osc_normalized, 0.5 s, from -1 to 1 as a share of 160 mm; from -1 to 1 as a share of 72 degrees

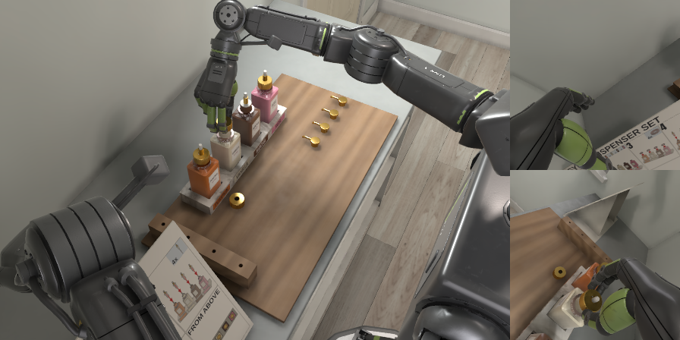R 594 -143 175, -1 1 -100, -19 98 1, 29, tips 15 25 124, 23 69 125, 6 69 125, -10 43 56, -22 42 51. L 467 355 411, 0 0 -100, -100 0 0, 96, tips 15 12 123, 21 -106 124, 4 -106 125, -13 -107 122, -28 -104 102. Base. Camera 158 455 920, 32 -54 -78, -86 -51 -1

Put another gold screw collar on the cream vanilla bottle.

[0.003, -0.002, -0.050, 0.000, 0.000, 0.000, 0.72, 0.000, 0.000, 0.000, 0.000, 0.000, 0.000, 0.000, 0.000, 0.000, 0.000, 0.000, 0.000, 0.000, 0.000, 0.000, 0.000, 0.000, 0.000, 0.000, 0.000, 0.000, -1.00, 0.000, 0.000, 0.000, 0.000, 0.000, 0.000, 0.000, 0.000, 0.000, 0.000, 0.000, 0.000, 0.000, 0.000, 0.000, 0.000, 0.000, 0.000]
